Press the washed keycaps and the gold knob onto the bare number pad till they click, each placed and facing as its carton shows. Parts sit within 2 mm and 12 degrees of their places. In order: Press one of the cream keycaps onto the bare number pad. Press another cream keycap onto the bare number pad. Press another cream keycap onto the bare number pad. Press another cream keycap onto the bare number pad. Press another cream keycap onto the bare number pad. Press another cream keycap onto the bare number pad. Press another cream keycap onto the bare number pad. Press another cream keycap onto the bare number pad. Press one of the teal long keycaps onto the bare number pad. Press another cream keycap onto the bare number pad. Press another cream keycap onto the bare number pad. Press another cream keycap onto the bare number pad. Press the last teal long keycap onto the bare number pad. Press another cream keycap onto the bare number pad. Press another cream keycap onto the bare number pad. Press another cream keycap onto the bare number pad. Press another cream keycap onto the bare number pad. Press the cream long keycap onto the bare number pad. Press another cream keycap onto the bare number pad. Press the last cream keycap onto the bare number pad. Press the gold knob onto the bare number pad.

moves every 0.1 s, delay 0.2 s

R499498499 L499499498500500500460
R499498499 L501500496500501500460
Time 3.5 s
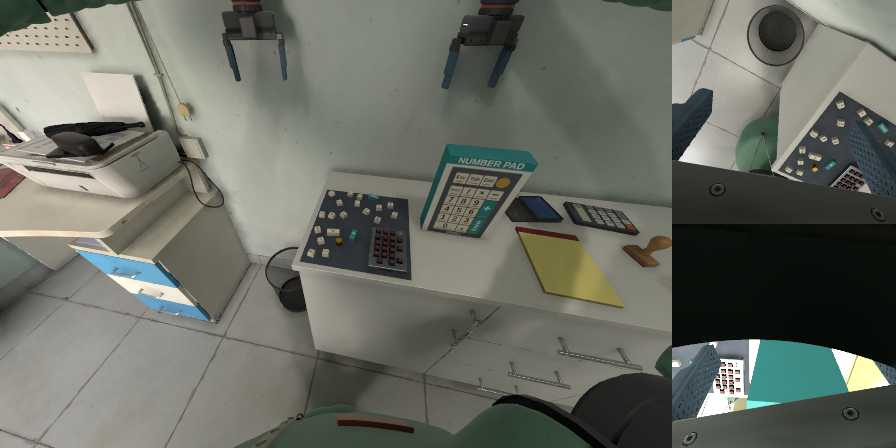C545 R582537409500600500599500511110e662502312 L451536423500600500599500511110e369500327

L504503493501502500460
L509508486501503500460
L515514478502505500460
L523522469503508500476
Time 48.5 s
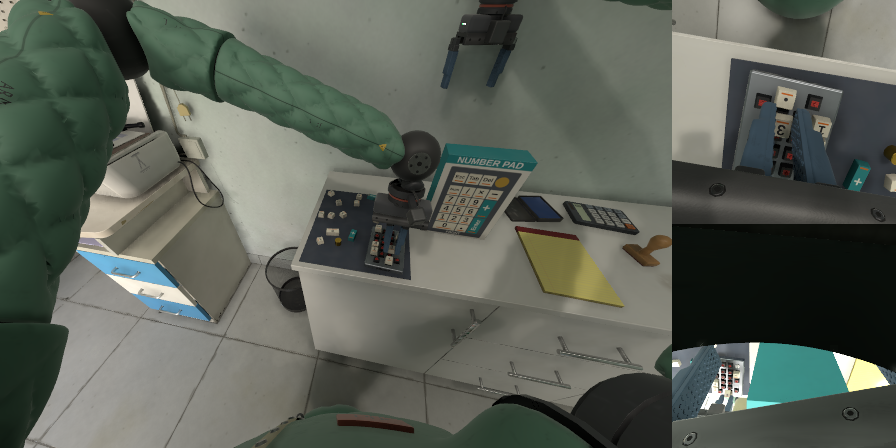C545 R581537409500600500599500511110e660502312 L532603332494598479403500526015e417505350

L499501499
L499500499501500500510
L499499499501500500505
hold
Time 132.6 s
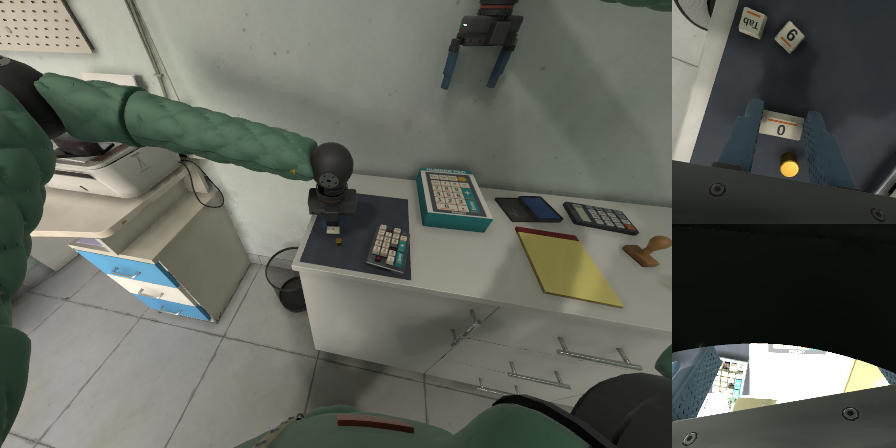C545 R582538409500600500599500511110e661502312 L498610360501598521600500497034e376525341

L508487489500468500500e523488508
L510495486500459500500e529491511
L512497483500453500500
L513499481500450500500
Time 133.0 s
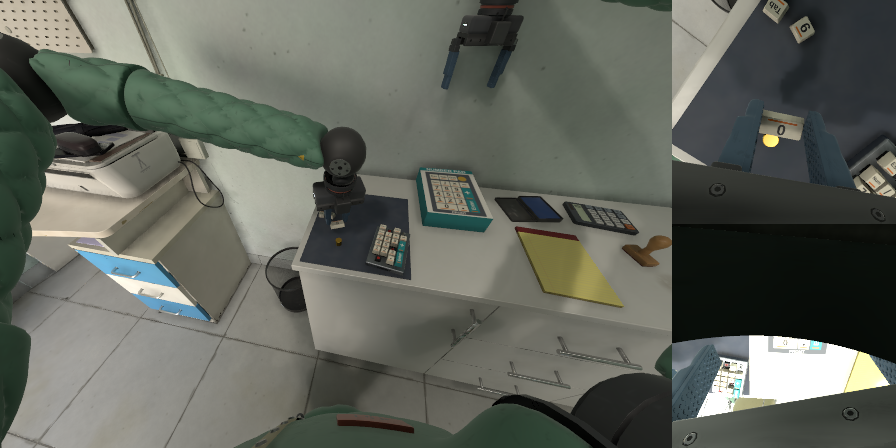C545 R582537409500600500599500511110e661502312 L501602356494598520595500531034e381518342

L514499480500450500500
L513499480500451500500e529498510
L514499480500449500500e528498509
L515498480500450500500e524498507
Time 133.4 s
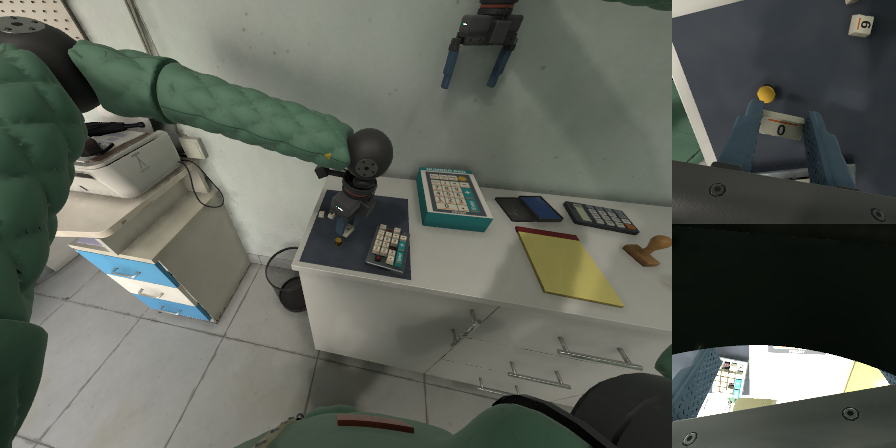C545 R582537409500600500599500511110e661502312 L506602349483598511553500585034e393516346

L516499479500451500500
L517498480500450500500
L517499480500449500500
L518499480500449500500e513498503
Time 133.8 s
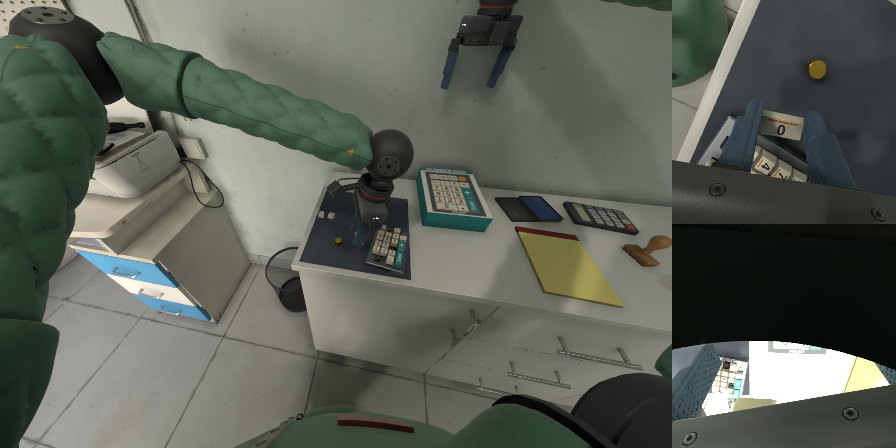C545 R582537409500600500599500511110e661502312 L513602341479598497485500599034e402514349

L518499480501451500500e512494501
L517499482501455500500e509495501
L515500485500462500500e507498501
L511500489500471500500
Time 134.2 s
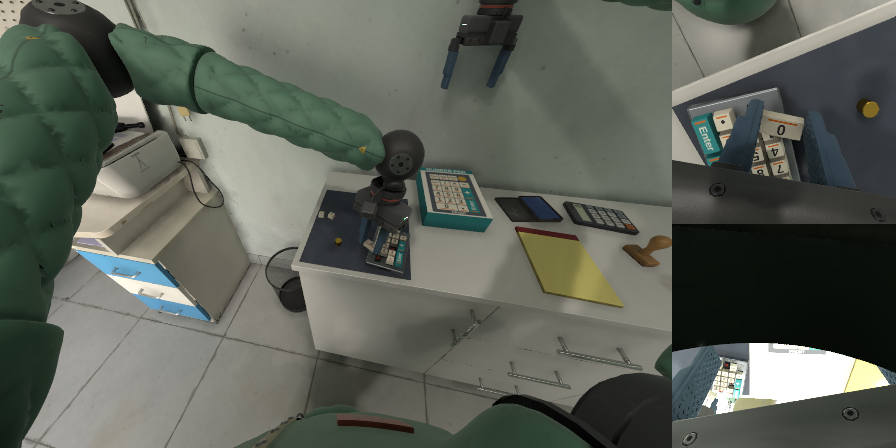C545 R582537409500600500599500511110e661502312 L521602333487598484420499561034e408510350

L506501493500482500500
L502500496500491499500
hold
hold
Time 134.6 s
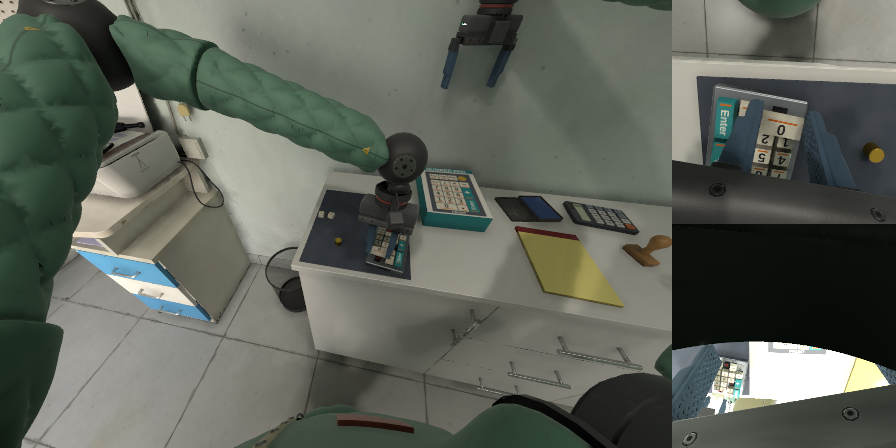C545 R582537409500600500599500511110e661502312 L525603330492598480406500535034e410509349

hold
L500504499
L500509499500499500500
L499508499
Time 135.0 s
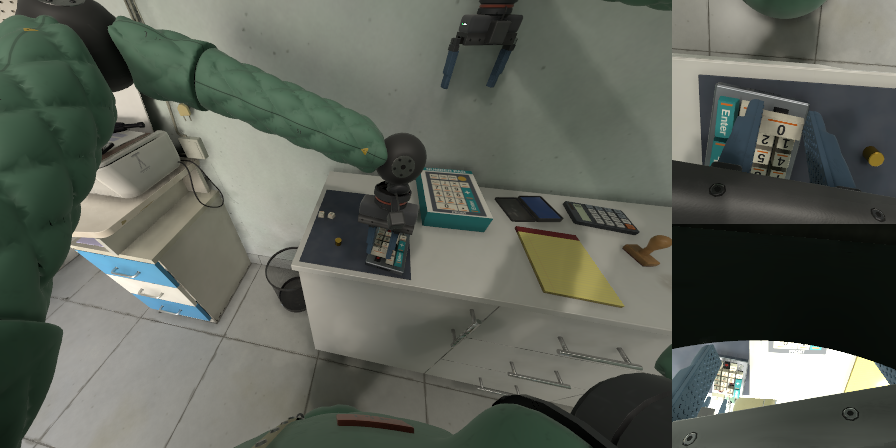C545 R582537409500600500599500511110e661502312 L525603330493598480406500534034e409509349

L499504499
L499501499
L500500499500500500510
L500499499500500500504
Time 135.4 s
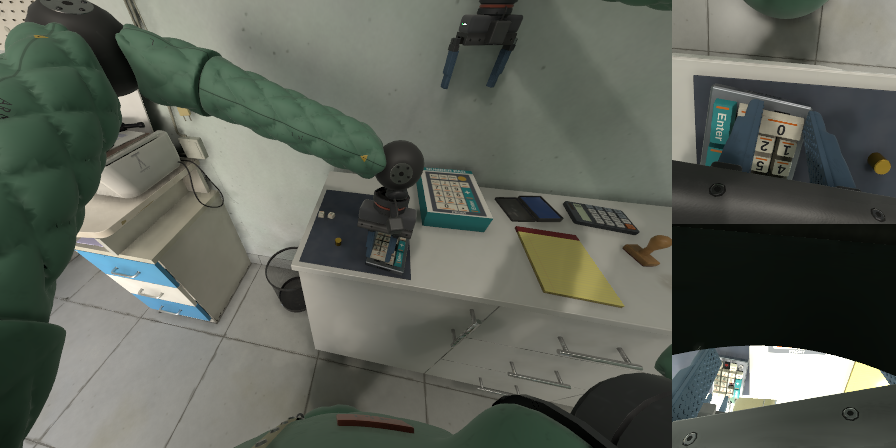C545 R582537409500600500599500511110e661502312 L525606329493598480406500533034e410511350

hold
L499499499
hold
hold
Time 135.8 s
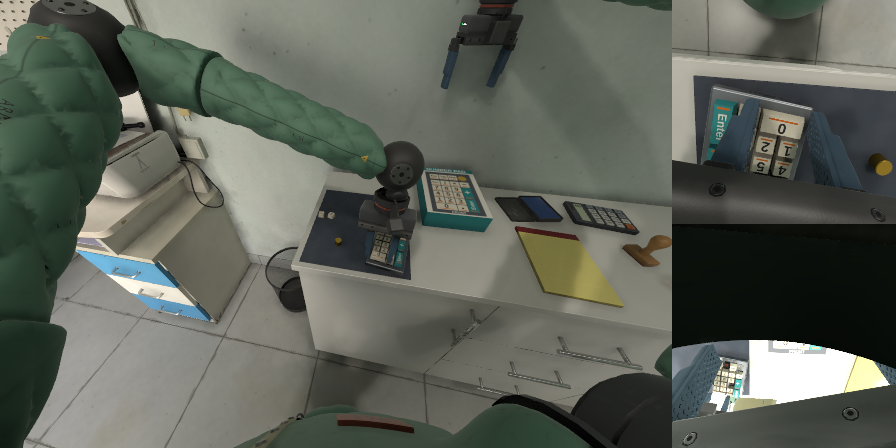C545 R582537409500600500599500511110e661502312 L525606330493598480406500533038e410511350

hold
L499496499
L499493499501500500472
hold
hold
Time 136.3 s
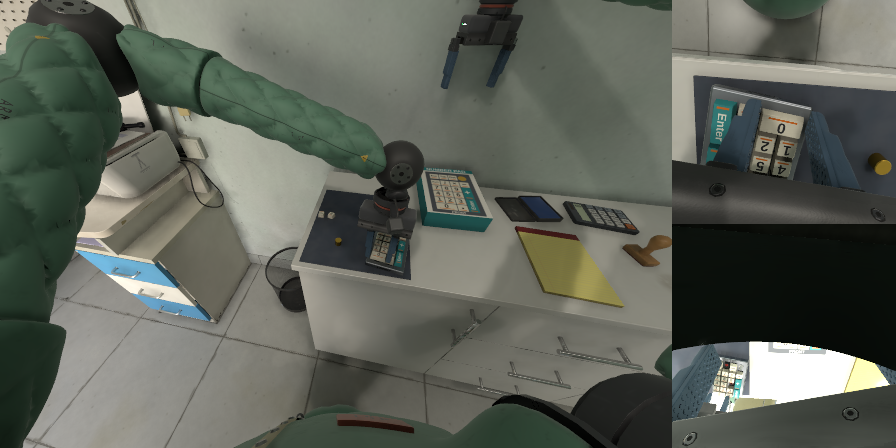C545 R582537409500600500599500511110e661502312 L525606330493598480406500533038e410511350

hold
hold
hold
hold
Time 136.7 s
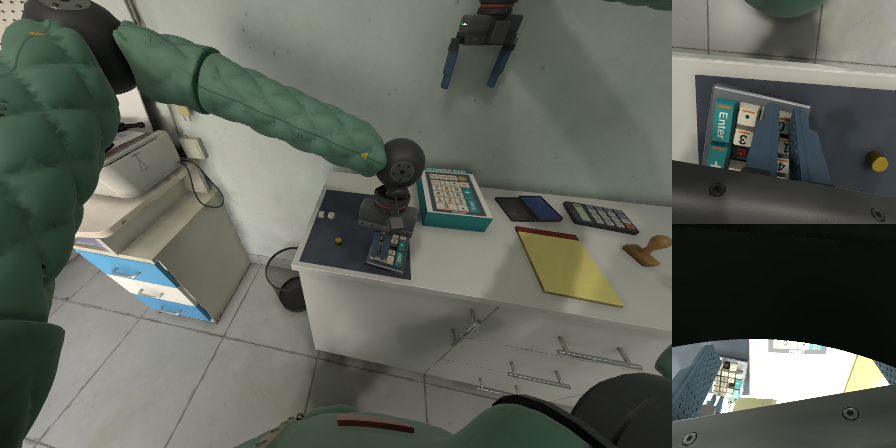C545 R582537409500600500599500511110e661502312 L525605330493598481406500533010e410510350

L500503499
L500508499
L499512499
L499513499
L499513499
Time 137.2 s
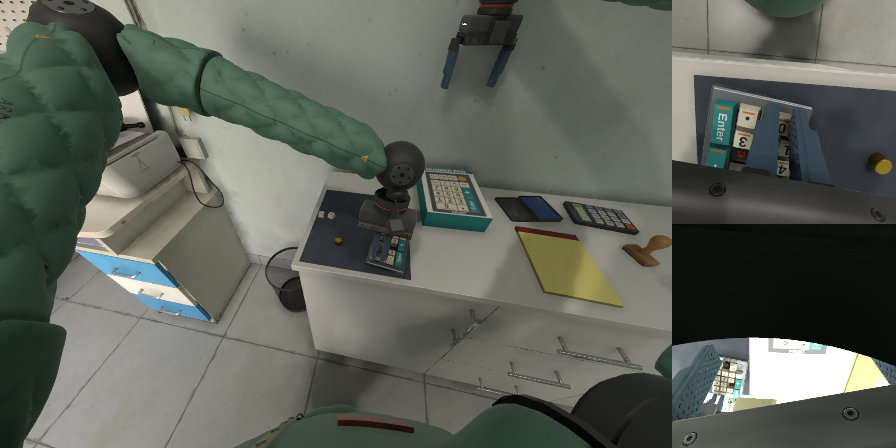C545 R582537409500600500599500511110e661502312 L525606330493598481406500533010e410511350

L499513499
hold
hold
L499502499499500500497
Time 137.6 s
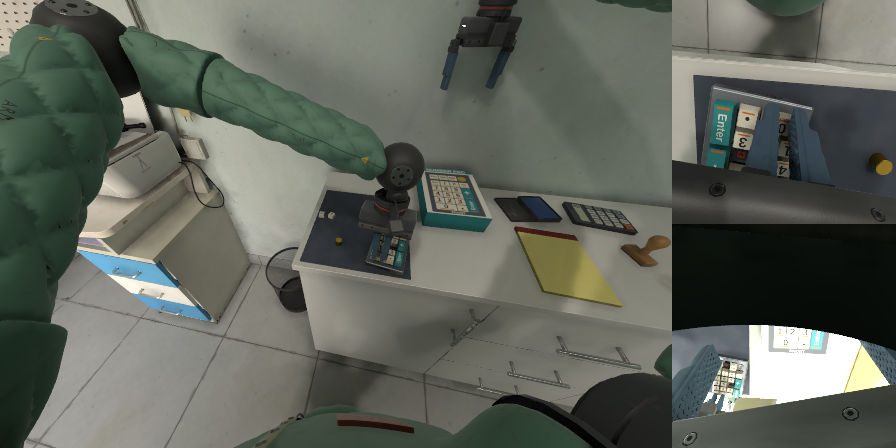C544 R582538410500600500599500511110e661503313 L525607330493598481406500533010e410511351

L498493500499499500512
L496489503500495500500
L492487507501489500500
L485491516501479500500
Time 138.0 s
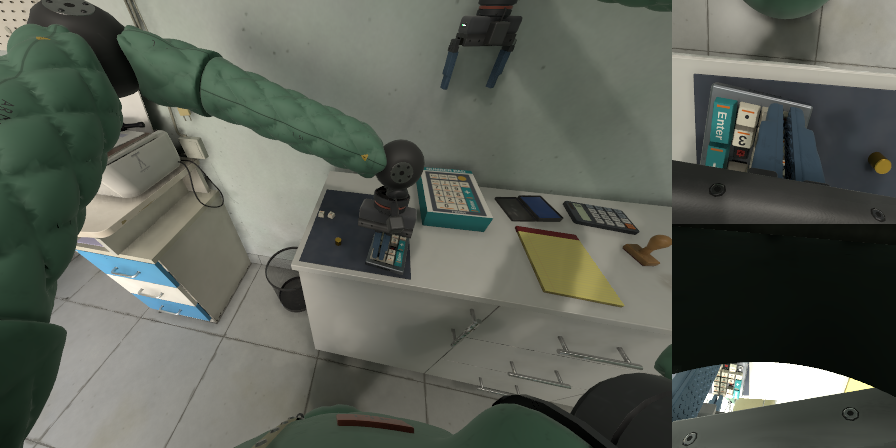C545 R582538409500600500599500511110e660502312 L525605330493598480405500532007e410511350

L478495526500469500500e469495490
L472499536500459500500
L469500541500454500500
L468499542500453500500
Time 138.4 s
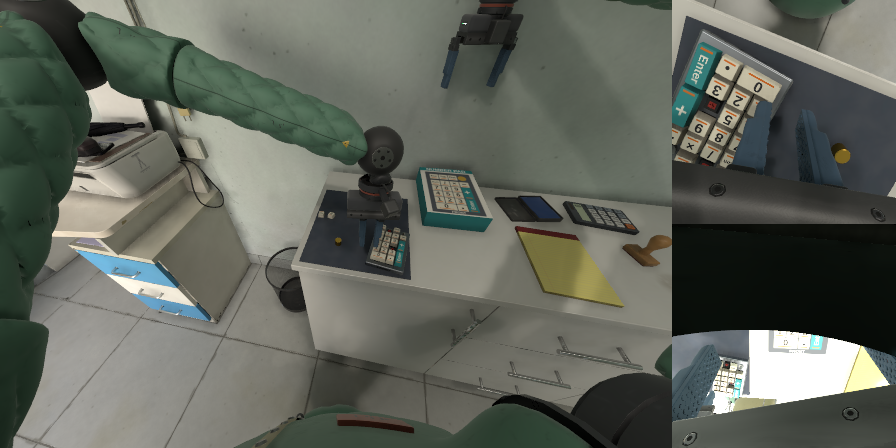C545 R581537409500600500599500511110e661502312 L517603341502598479401500490022e397507345

L467498544500451500500
L467498545501451500500
L467499545501451500500e474490483
L469502541500456500500e482491487
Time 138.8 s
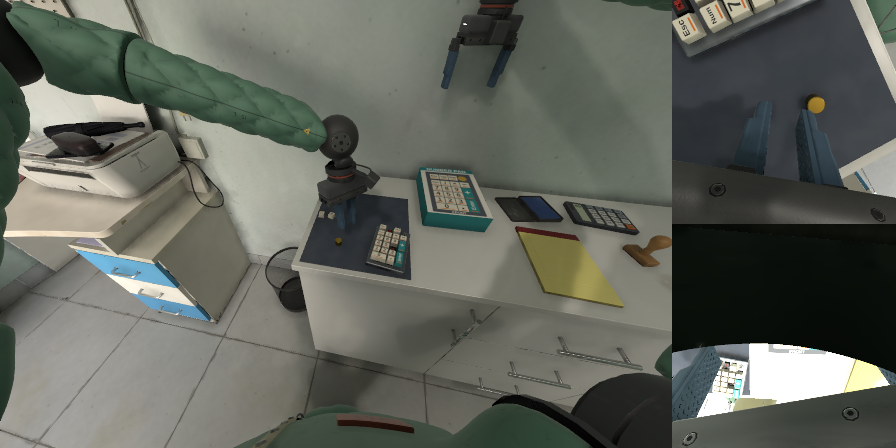C545 R582537409500600500599500511110e661502312 L505603356513598483423500436022e385505339

L473505536500462500500e488494491
L480509525500473500500e495501497
L488511515501483501500e500504502
L494507507501492501500e502505504
